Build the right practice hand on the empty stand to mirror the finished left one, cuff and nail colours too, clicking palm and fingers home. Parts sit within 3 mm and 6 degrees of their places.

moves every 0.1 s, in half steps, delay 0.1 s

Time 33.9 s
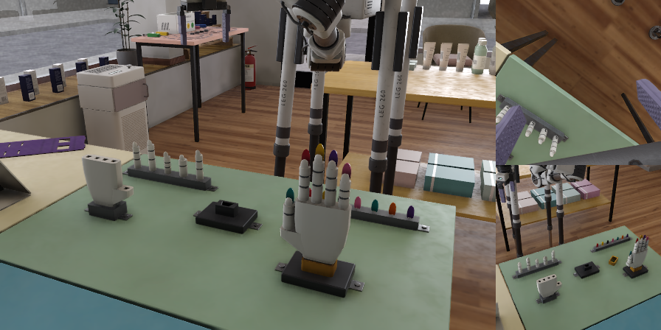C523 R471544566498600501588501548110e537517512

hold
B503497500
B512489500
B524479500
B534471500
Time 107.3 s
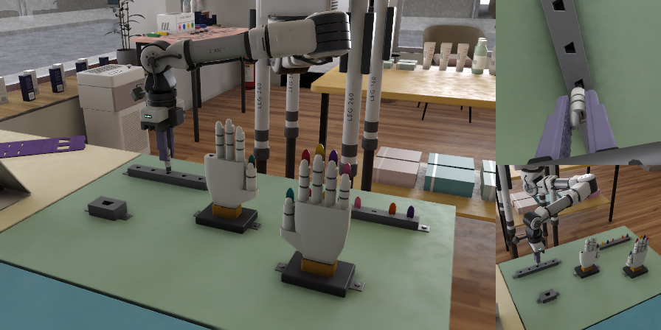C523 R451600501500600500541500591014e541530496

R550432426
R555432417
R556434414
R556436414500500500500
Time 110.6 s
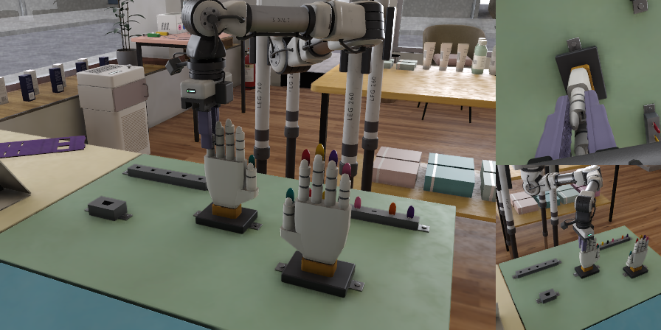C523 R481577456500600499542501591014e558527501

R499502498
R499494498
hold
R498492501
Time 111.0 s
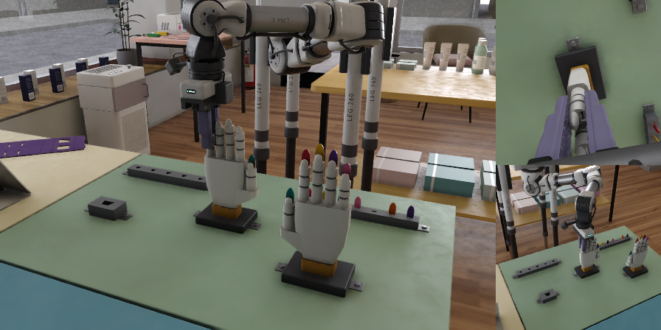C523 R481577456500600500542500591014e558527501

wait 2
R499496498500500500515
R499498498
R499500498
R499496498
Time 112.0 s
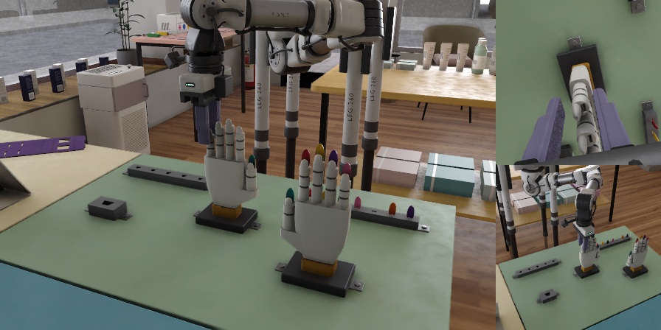C523 R481572456500600499542501591029e558525502

R511394474
R521394466
R536406461
R549424462
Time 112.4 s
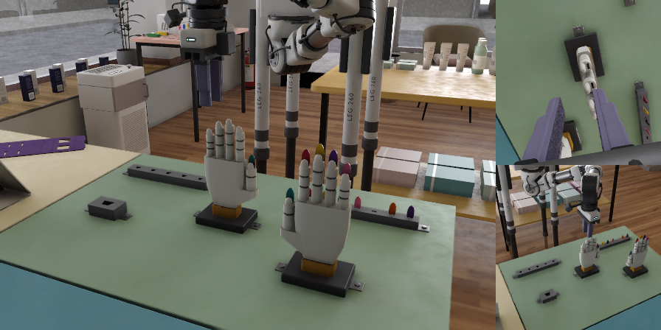C523 R483552451500600499542501591029e553517503

R567454473500498500500
R582482488
R593516510
R595542526
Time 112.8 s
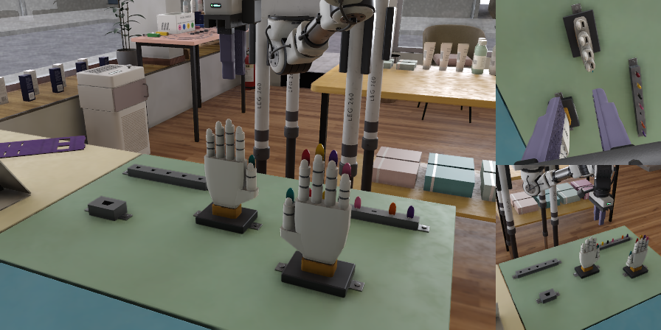C523 R495541446500600500541501591029e555513506

R589562537502500499500
R578574544
R568582545
R562588546
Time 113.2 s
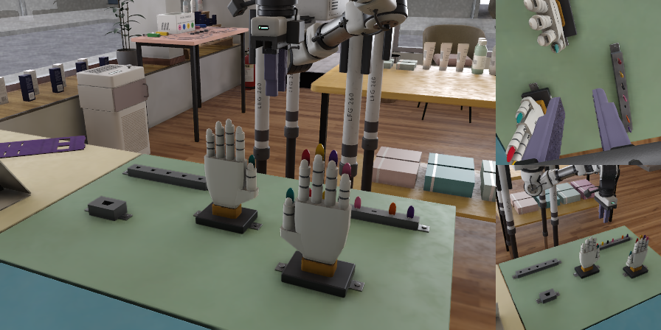C523 R513552452500600500541500591029e575518513

R554592543
R547596541
R541602537
R535606533501500502500
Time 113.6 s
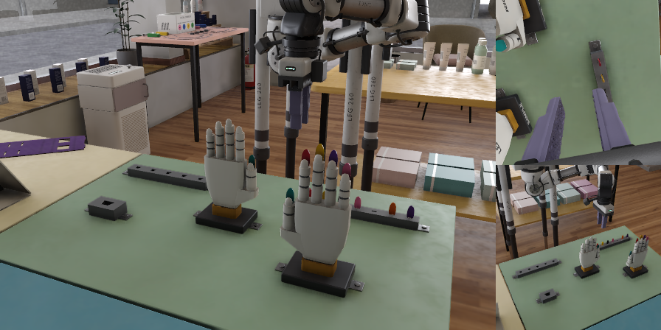C523 R524570461500600500541500591029e590527521

R526610526
R519608520
R510598513
R505582507
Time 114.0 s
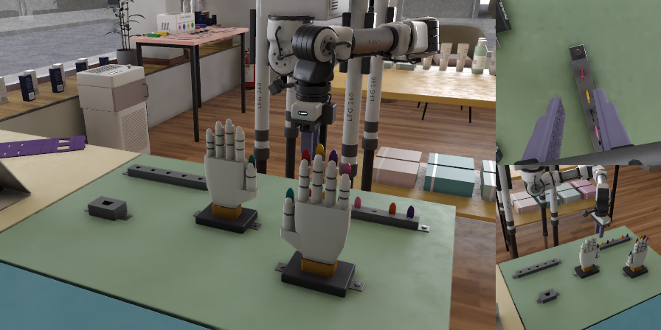C523 R530592466500600500541500591029e598538526

R501562502
R500546500
R500526500
hold
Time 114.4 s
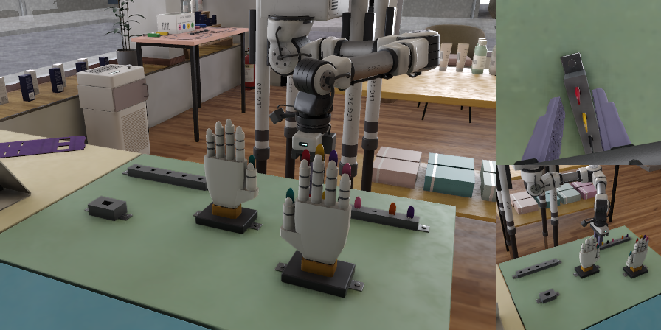C523 R531606467500600500541500591029e599544526

hold
hold
R500498500500500500471
hold
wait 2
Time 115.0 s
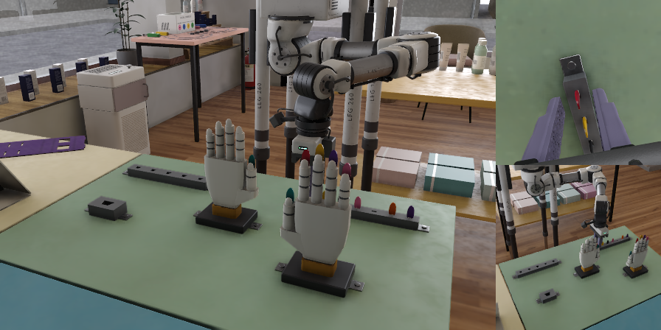C523 R531607467499600500541500591029e599545526

hold
hold
hold
hold
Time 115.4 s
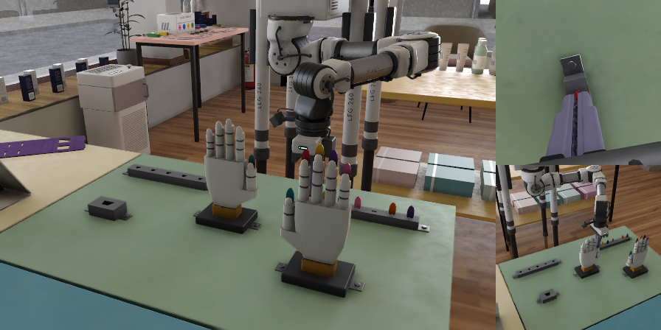C523 R531607467499600500541500591002e599545526

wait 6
R500492500
R497474499
R489452494
R473434487
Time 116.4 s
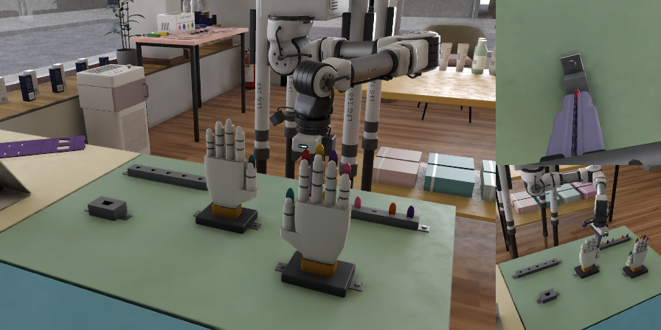C523 R531605467499600500541500591002e599544526

R457422481
R446412474498500501500
R440410470
R438410469498500501500
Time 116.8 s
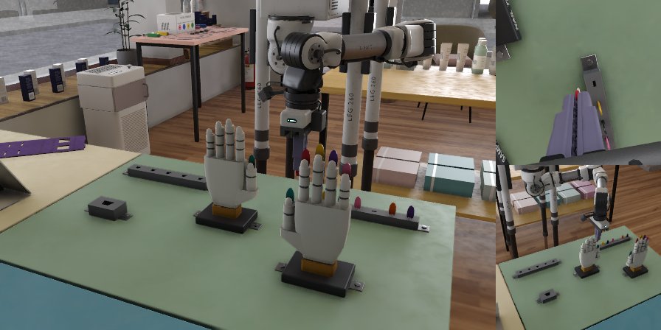C523 R523590464499600500541501591002e593536521

R434412471498500501500
R433412469
R433416469498500501500
R433418469
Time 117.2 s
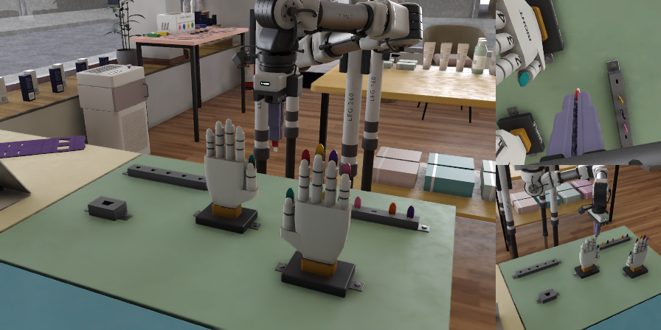C523 R510572458499600499541502591002e581528513

R438430471498500501500
R446446474
R462476481498500501500
R479506491
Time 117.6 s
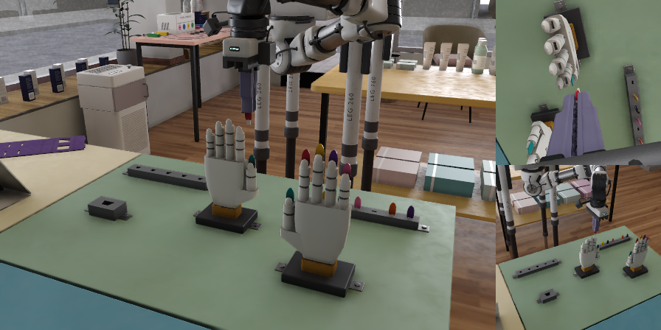C523 R498558452498600498541502591002e567521507

R494522496
hold
hold
hold
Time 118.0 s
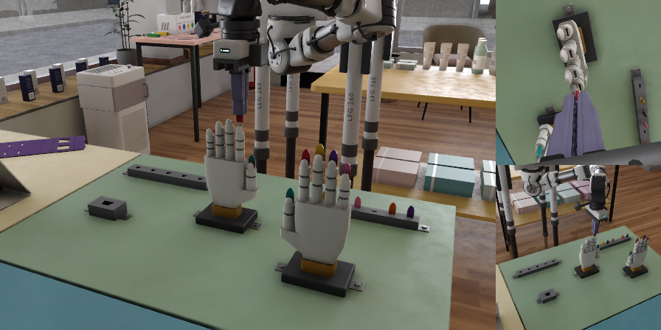C523 R495559451498600498541503591002e565522506

R500508500
R502518499
R502524499
R500522500
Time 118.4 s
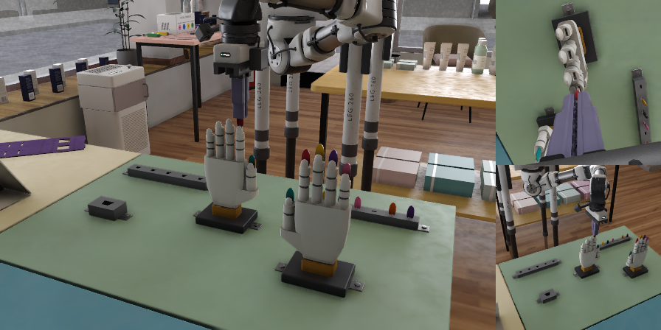C523 R495562451498600498541503591002e566522506

R500520500
R500522500
R500518500
hold
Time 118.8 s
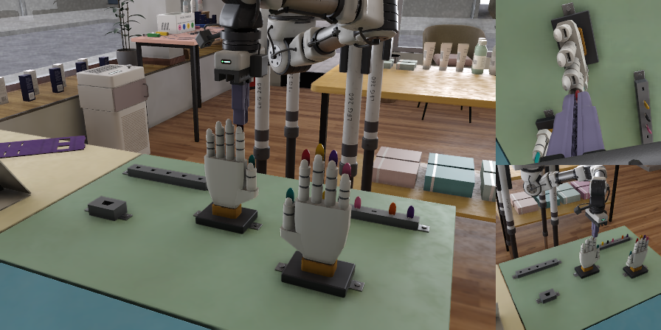C523 R495564451498600497541504591002e567524506

R499510498
R499506498
R499504498
hold
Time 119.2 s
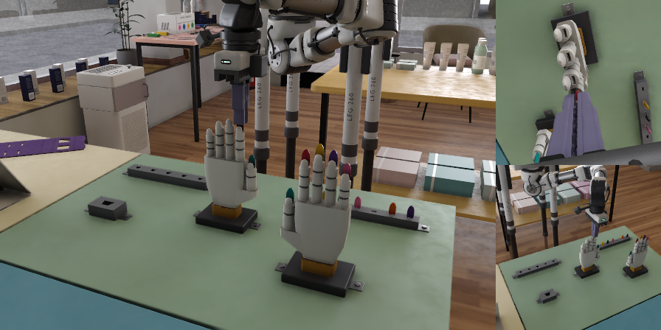C523 R495564451498600498541503591002e566524506

hold
R500510500
R500516500
R500522500
R499528498
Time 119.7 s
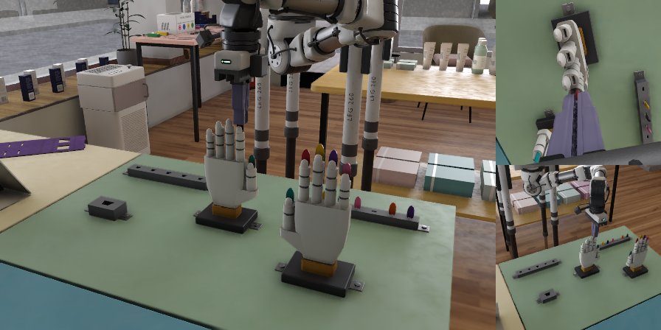C523 R495564451498600497541504591002e567524506

hold
R499526498
R499516498
R499506498
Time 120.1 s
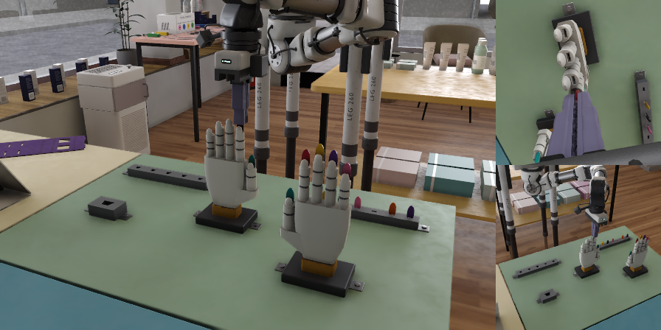C523 R495564451497600497541504591002e567524506

R499504498
hold
R500504500
hold
hold
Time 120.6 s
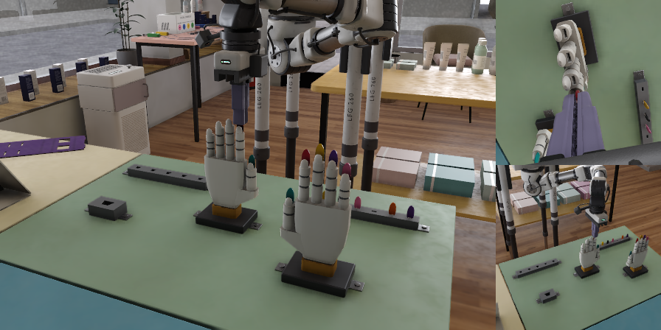C523 R495564451498600498541503591002e566524506

R500502500499500498519
R500500500
hold
R500498500
R500484500
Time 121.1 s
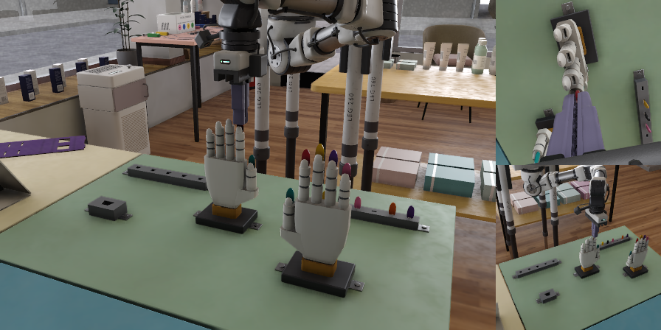C523 R495564451499600497541503591004e566524506

R503468501
R517468504
R536482509
R560508519
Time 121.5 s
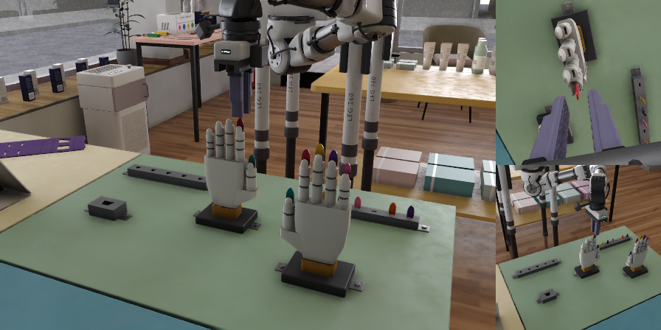C523 R496559451499600497541503591021e566521507

R577532525502500499500
R587554527
R586566525503500501500
R582572527
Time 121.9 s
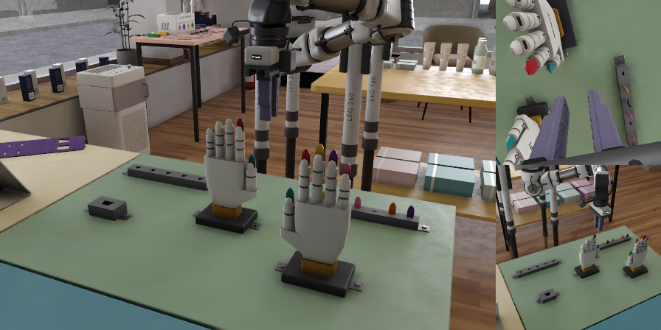C523 R510564455499600497541503591021e579524513

R580576526504500498500
R574582524
R569586521
R562592520502500499500
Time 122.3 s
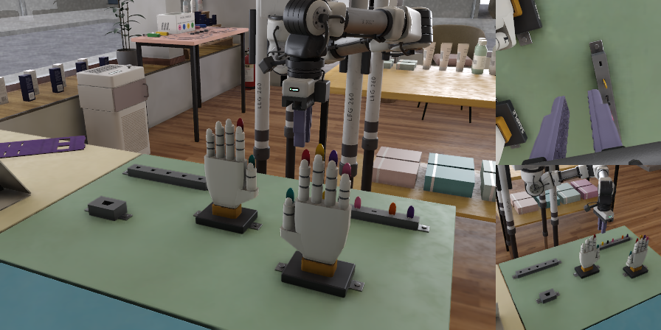C523 R526579460499600499541501591021e592532521

R553594517
R535586512
R518574508
R508558503
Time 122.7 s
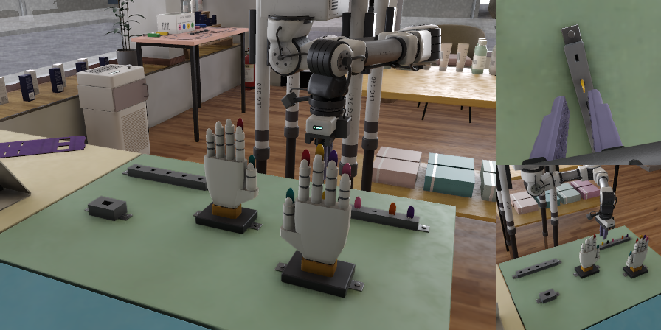C523 R537597463500600500541500591021e600542528

R503544501
R500524500
hold
hold
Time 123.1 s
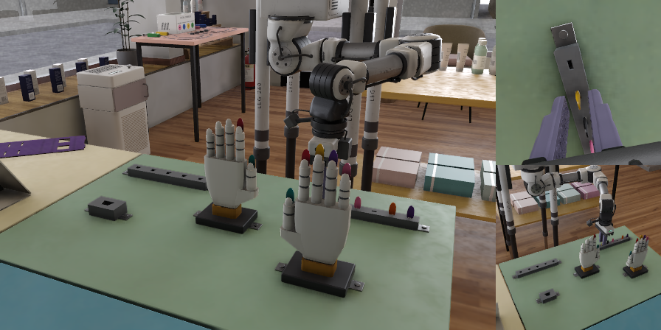C523 R538607464500600500541500591021e601546528

R500500500
hold
R500500500500500500479
hold
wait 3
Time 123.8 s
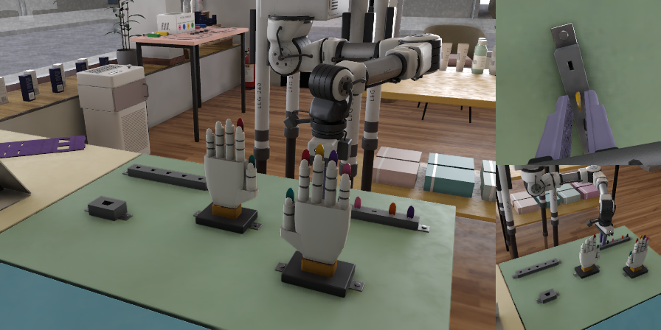C523 R538607464500600500541500591007e601546528

hold
hold
hold
hold
hold
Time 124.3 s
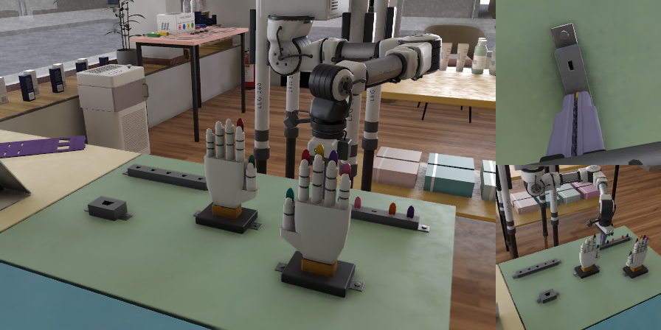C523 R538607464500600500541500591002e601546528

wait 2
R500492500
R497474499
R488452496
R468432491
R450420488
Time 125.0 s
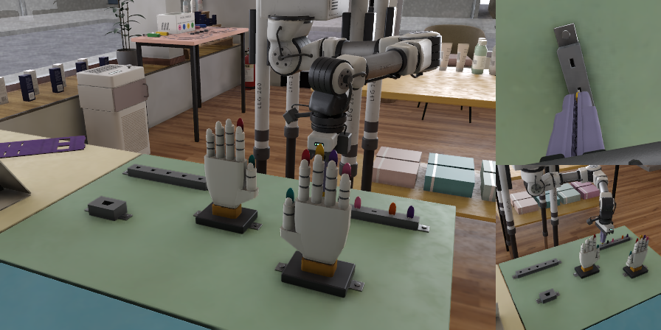C523 R537602463500600500541500591002e601544528

R437414485
R433412484498500501500
R429412484
R426412483498500501500
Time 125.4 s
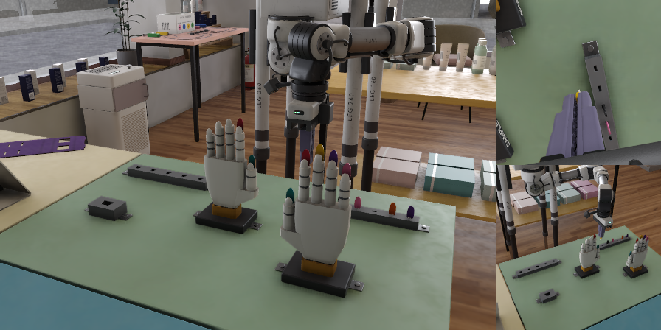C523 R526585461500600499541501591002e593535521

R425414481498500501500
R425416481
R423418482498500501500
R421422482
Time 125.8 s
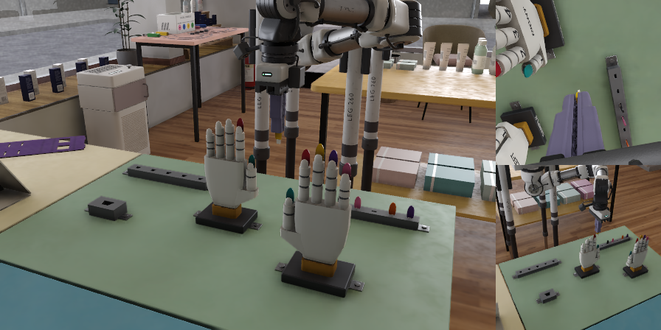C523 R511568458499600499541502591002e581526513

R421430482498500501500
R430448483
R443470487498500501500
R462498492
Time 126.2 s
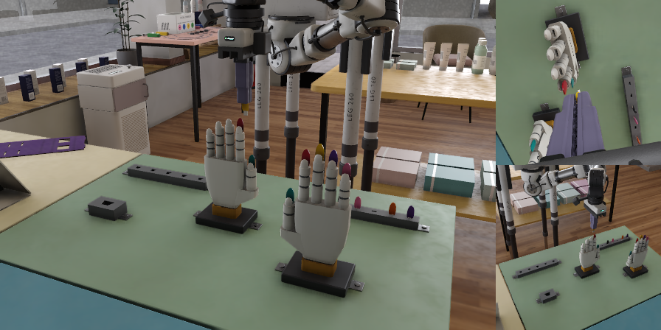C523 R495554454499600498541503591002e566519508

R481520495
R495528498
hold
hold
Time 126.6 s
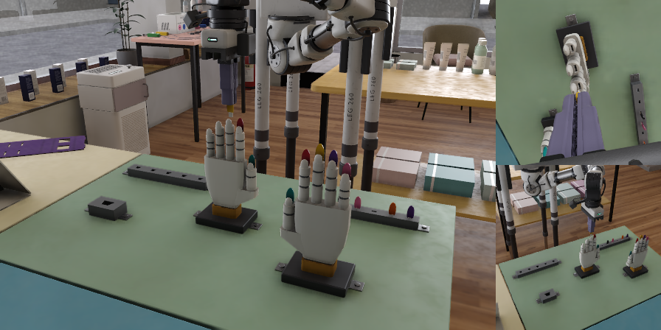C523 R490556453499600497541503591002e562520505

R500500500
hold
R500502500
R498508501
R498516501
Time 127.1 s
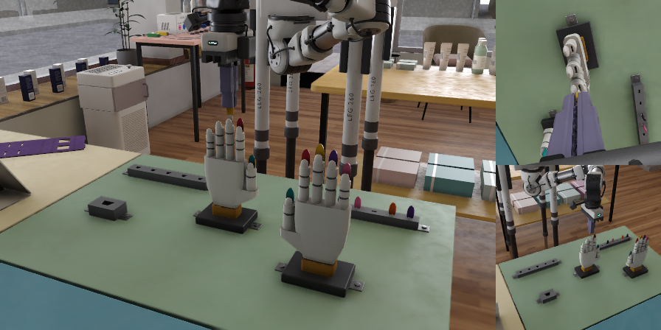C523 R490557453498600497541503591002e562520505

R498522501
R500522500
R500520500
R500522500
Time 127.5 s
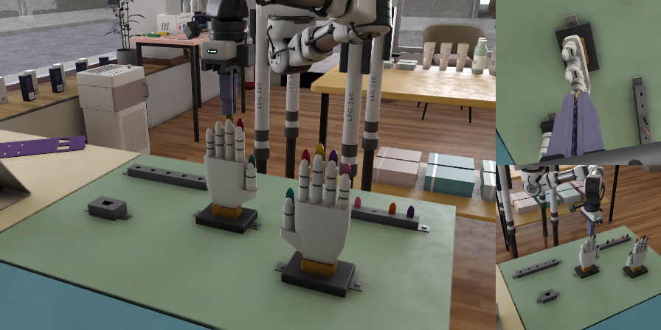C523 R490560453499600497541503591002e563522505

R500520500
R500514500
R500508500
R500502500
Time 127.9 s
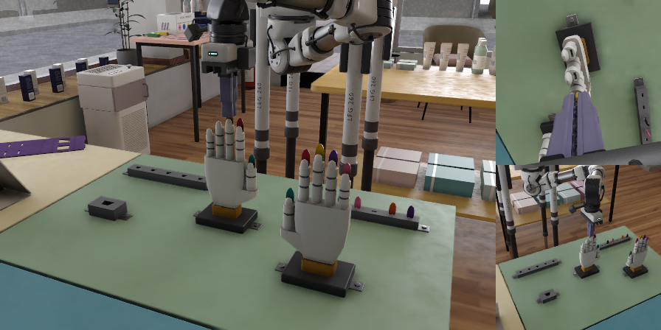C523 R490561453498600496541504591002e563522505

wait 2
R500502500500500500518
hold
R500500500
hold
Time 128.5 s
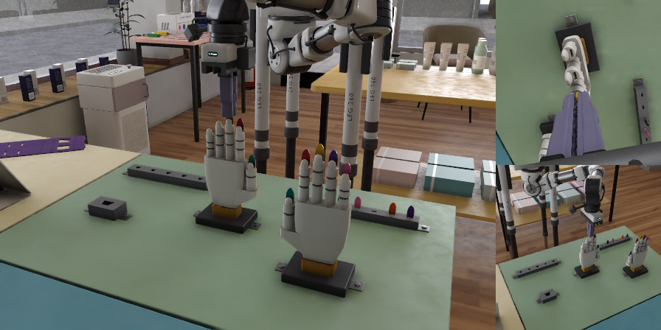C523 R490561453498600497541503591002e563522505

hold
hold
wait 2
R500498500
R500484500
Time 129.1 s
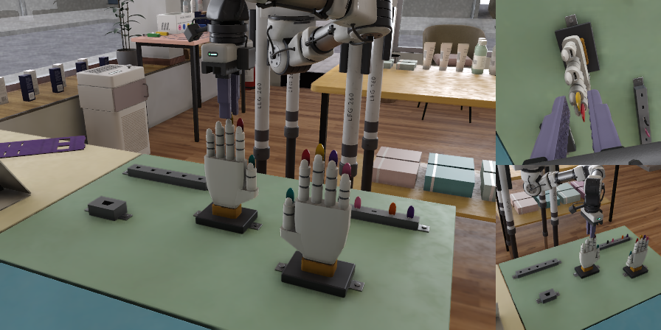C523 R490561453498600497541503591020e563522505

R504470498
R523470497
R546484496
R573506494
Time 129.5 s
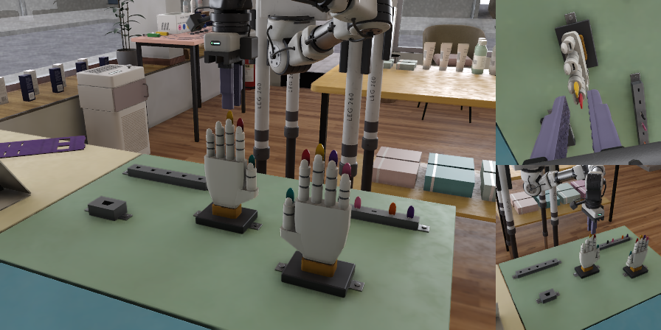C523 R493556453498600497541503591020e563520506

R590524493
R603538492502500499500
R604544494
R601548493
